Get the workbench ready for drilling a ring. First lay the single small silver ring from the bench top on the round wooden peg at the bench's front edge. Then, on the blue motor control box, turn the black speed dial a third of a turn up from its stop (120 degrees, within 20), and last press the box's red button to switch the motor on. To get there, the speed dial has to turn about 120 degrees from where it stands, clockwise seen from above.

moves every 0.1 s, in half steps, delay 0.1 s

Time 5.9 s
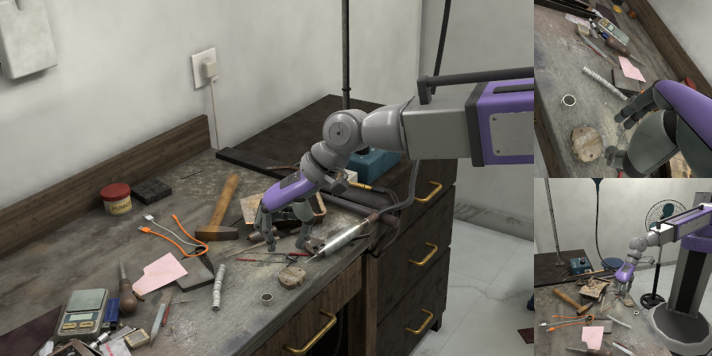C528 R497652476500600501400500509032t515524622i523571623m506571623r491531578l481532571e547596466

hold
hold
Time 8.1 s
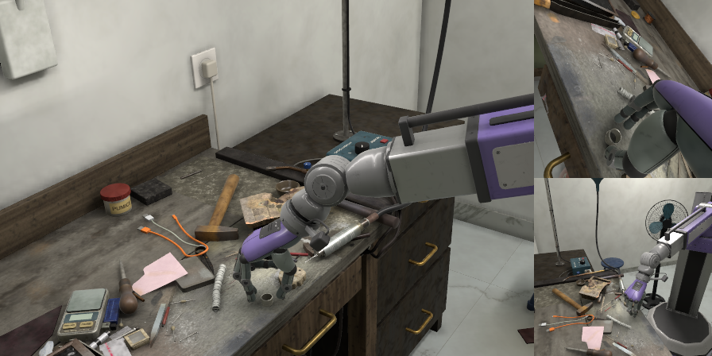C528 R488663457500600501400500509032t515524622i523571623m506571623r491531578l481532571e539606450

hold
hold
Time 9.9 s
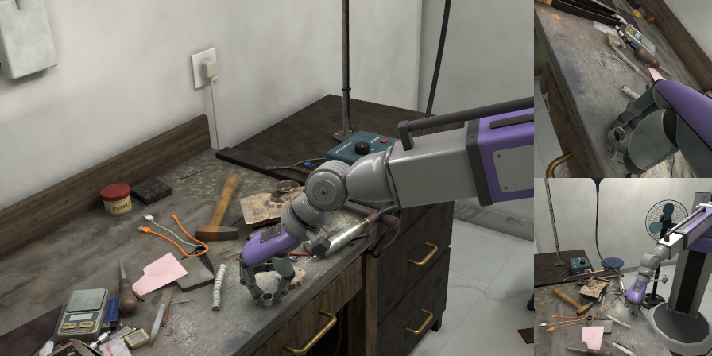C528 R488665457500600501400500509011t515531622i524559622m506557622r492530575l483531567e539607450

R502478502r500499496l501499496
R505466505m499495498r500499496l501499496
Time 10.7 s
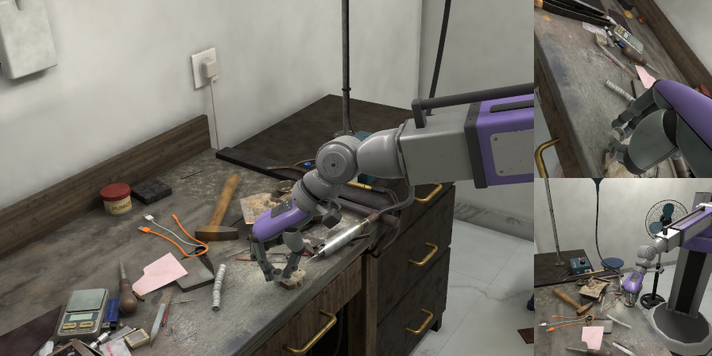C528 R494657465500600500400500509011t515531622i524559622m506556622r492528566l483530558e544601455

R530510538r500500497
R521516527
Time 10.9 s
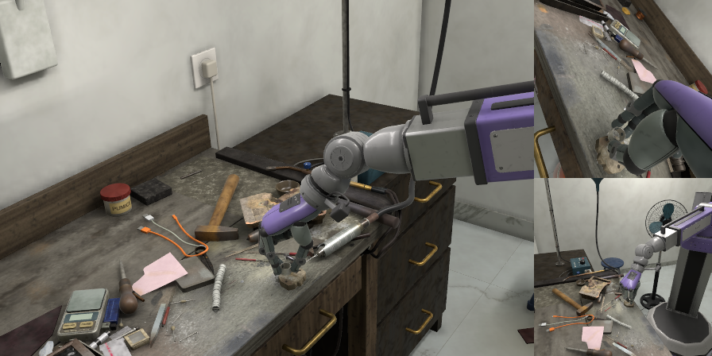C528 R497658469500600500400500509011t515531622i524559622m506556622r492528566l484531557e547601459

R512520514
R505520507
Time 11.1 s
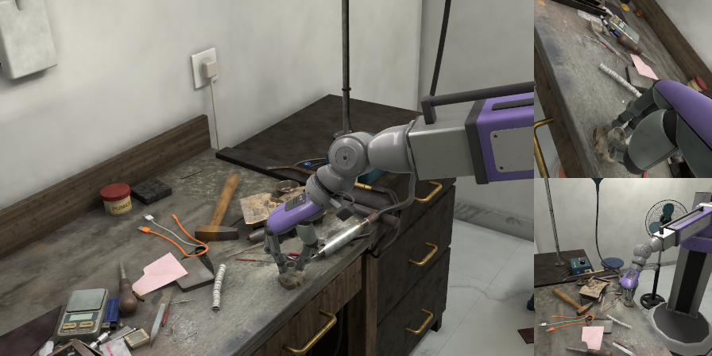C528 R499659471500600500400500509011t515531622i524559622m506556622r492528565l484531557e549602461

R502514502
hold
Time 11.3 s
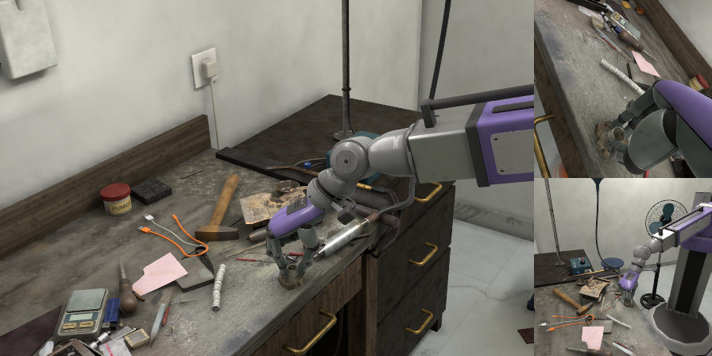C528 R499662472500600500400500509011t515531622i524559622m506556622r492528565l484531557e549604462

R502502500
hold
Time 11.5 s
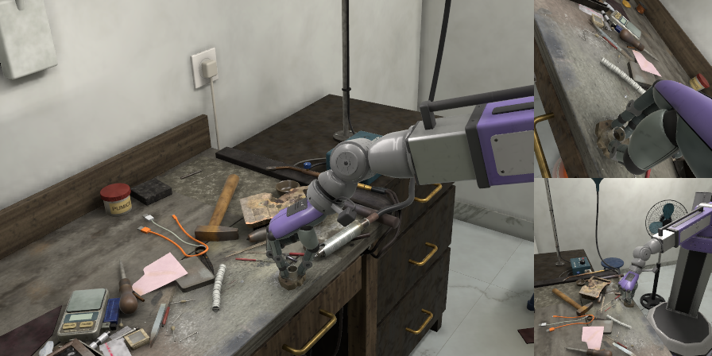C528 R499662472500600500400500509011t515531622i524559622m506556622r492528565l484531557e549605462

hold
R500502500t501506498i499496499m500498499r500500499
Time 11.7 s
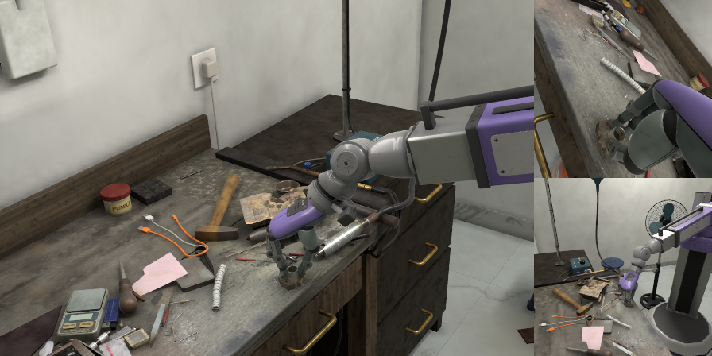C528 R499662472500600501400500509011t515532621i524559622m506556622r492528565l484531557e549605462

Rt500499500i500499500m500499500r500500501l500500501
Ri500501500m500501500r499500500l499500500
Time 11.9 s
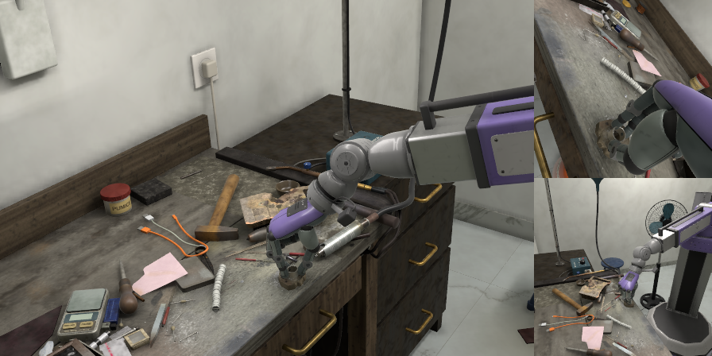C528 R499662472500600501400500509012t515532621i524560622m506557622r492528565l484531557e549605462

R500500500t500499500r500500499l500500499
R502498500t500498500i500502500m500501499r500500499l501500500
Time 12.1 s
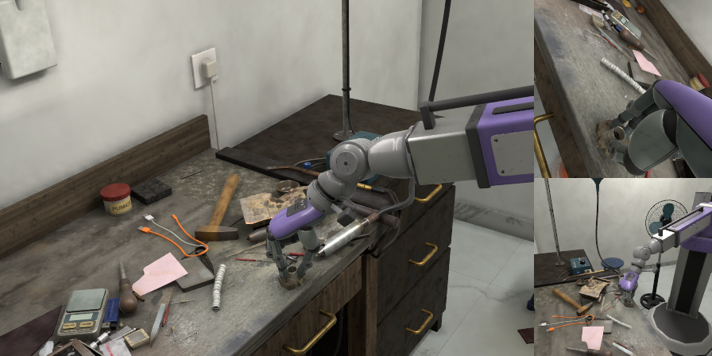C528 R499662472500600501400500509013t515531621i524561623m506558623r492528566l483531557e549605462

R502494500i500503500m500501499l501500500
R502482500t500494500i500507500m500505500r500500501l500500501
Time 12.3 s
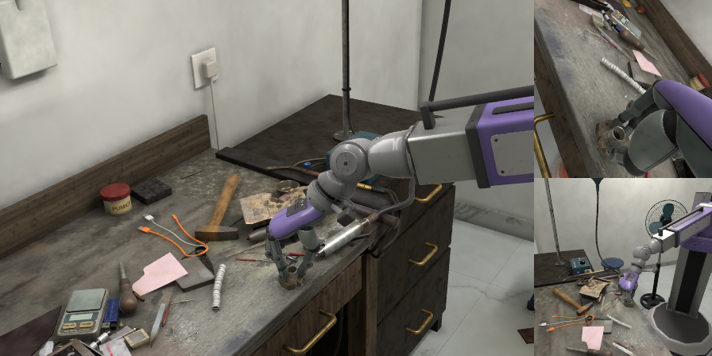C528 R499662472500600501400500509015t515530621i524562623m506558622r492528565l483531556e549605462

R500466502t500492500i500511500m500513500r500501506l500500506
R504448512t500490501i500511500m500515501l500499507
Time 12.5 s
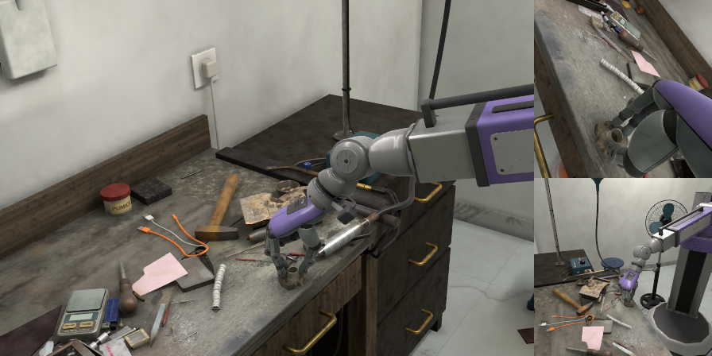C528 R499660472500600501400500509022t515527621i524566623m506561622r492528566l483531557e549604462

R510438527t500491501i500510500m500513501r499500505l499501507
R523444555500502500500t500495500r499501503l499501505
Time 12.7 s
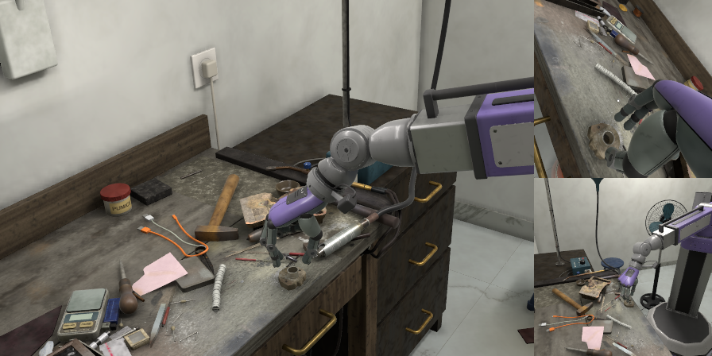C528 R500655473500600501400500509037t515521622i524574623m506572623r492529571l483530562e550600462

R534458584500504500500i500502500m501504500r499501503
R541474605500508500500r500501503l500501502
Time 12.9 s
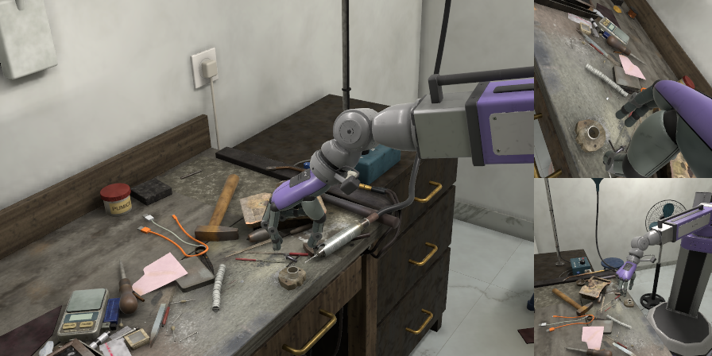C528 R502650478500600501401500510044t515518622i524578623m506576623r492529573l482531565e551596466

R545486614502512498500r500501503l500501502
R545492616504514497500r500501503l500501502
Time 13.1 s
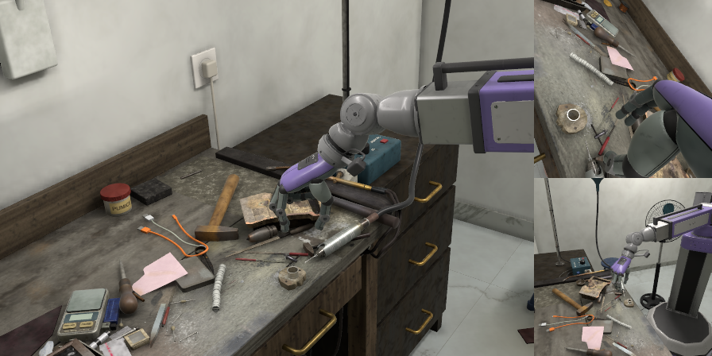C528 R506648489500600500401500513045t515518622i524577623m506577623r491530575l482531566e554594473

R545492616504514497500l500501505
R547492616504514499500r500501502
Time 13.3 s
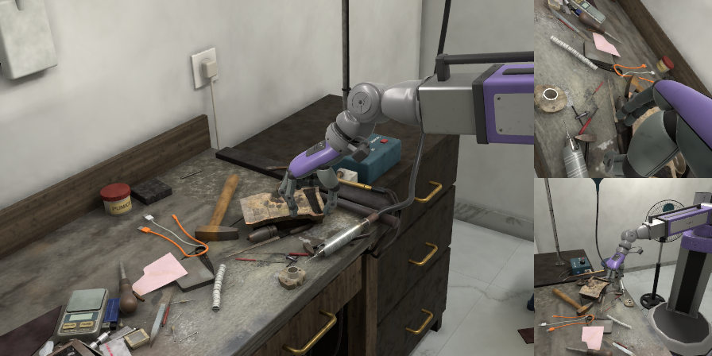C528 R510647500501600501402500517045t515517622i524577623m507578623r491531577l482532567e557593481

R547492618504516499500l500500502
R547494616504516499500l500500501
